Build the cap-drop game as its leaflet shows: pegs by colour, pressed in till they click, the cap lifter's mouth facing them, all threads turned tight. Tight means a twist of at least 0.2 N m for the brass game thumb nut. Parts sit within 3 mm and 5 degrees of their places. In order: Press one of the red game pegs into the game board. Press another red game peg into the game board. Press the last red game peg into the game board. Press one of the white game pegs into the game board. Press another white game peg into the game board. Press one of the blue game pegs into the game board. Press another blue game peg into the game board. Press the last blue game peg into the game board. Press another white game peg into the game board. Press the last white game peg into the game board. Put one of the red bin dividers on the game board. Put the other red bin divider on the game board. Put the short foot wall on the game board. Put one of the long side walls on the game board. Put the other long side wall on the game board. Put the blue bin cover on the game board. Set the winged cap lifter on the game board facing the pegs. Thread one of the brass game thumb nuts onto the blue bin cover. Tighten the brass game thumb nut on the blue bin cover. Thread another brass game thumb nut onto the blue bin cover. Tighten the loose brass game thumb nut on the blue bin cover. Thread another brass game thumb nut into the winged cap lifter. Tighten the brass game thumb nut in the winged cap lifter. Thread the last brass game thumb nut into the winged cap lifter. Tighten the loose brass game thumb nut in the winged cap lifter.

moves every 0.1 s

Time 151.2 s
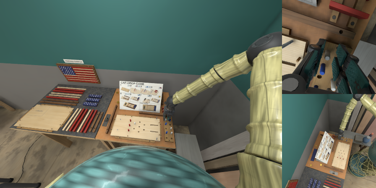C546 R560694357500600500599500490026e615532329

R500515500
hold
R500501500
hold
R499500499500500500474
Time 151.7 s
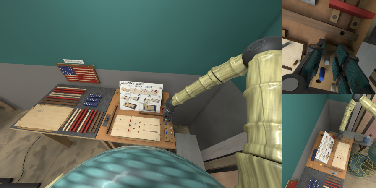C546 R560697357500600500599500490026e615535330

hold
R500500500
hold
R500496500
R500486500
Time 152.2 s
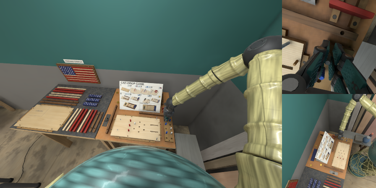C546 R560696356500600500599500490011e614535330

R496476499
R484473496e496480494
R469478491e485484501
R457486489e472490509
R450493487e464494514
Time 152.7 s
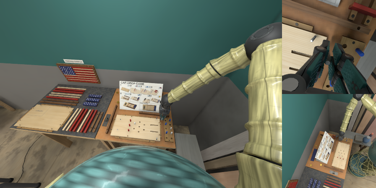C546 R546685353500600500599500490011e608526330

R447497486e461498516
R447499485e460501516
R448499485e460502514
R448500485e460504513
R447500485e459505512
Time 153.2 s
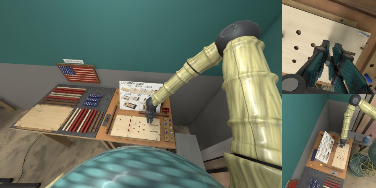C546 R517685345500600500599500490011e586526338

R447500486e458506511
R448501486e458508510
R449504486e459510509
R454510487e461514508
R463514490e467516507
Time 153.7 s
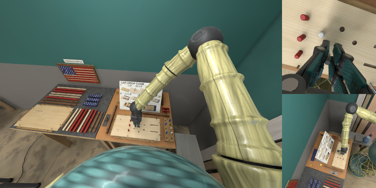C546 R491688338500600500599500490011e563531343

R477515494e478515506
R490513497
R498508499
hold
hold
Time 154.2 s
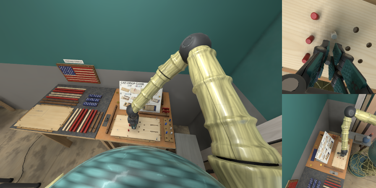C546 R487693337500600500599500490011e556536345

hold
R499501499
R499503499
R500505499
R500505499
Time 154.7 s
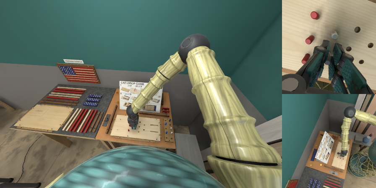C546 R487694336500600500600500490011e555537345

R500506499
R500507500
R500508500
R500509500
R500509500
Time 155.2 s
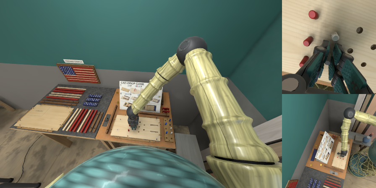C546 R486697336500600500599500490011e554540346

R500509500
hold
hold
R500500500
R500495500e503498499
R500494500
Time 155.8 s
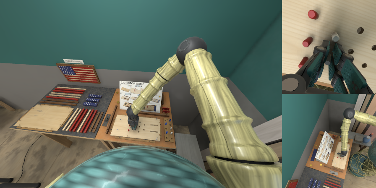C546 R487697336500600500599500490011e554540346

hold
R500497499
hold
hold
R500500500
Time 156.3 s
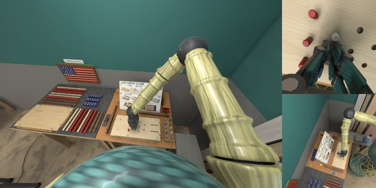C546 R487697336500600500599500490011e555539346

R500501500500500500515
hold
hold
hold
R500498500
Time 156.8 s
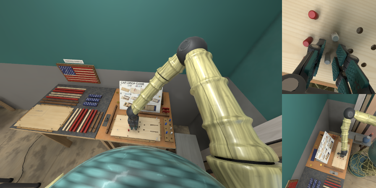C546 R487697336500600500600500490026e554540346

R500486500
R503474500
R519475502e524478493
R538485505e538485494
R551494507e543488493
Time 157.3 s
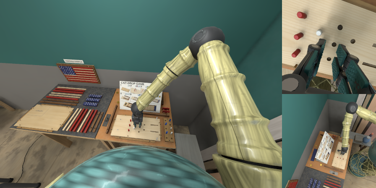C546 R498687338500600500600500490026e564531343

R555498508e543491492
R556499508e544491490
R556500508e543492489
R555500507e542493487
R556500508e541493486
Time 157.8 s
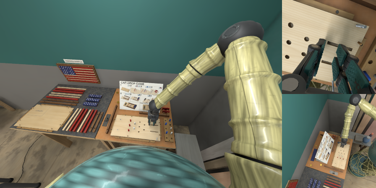C546 R528687342500600500599500490026e588526337

R556500508e539493485
R555501508e539494484
R551502507e536497484
R545503506e532498485
R533504505
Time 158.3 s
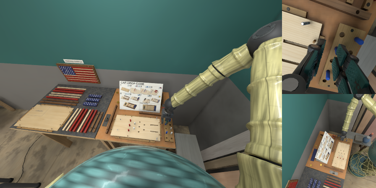C546 R555688346499600500599501490026e608524329

R521505503
R510504502
hold
hold
hold
hold
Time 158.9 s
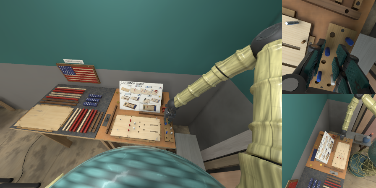C546 R559689346500600500599500490026e612525327

hold
R498499500
hold
hold
hold
R500509500
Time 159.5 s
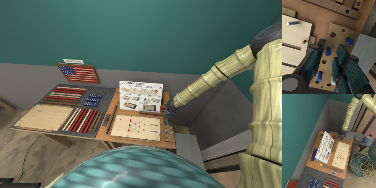C546 R559689347500600500599500490026e611525327

R499517500
R499520500
R499516501
R500509500
hold
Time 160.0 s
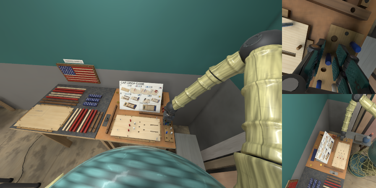C546 R558697347500600500600500490026e609531331

hold
R500500500500500500474
hold
hold
hold
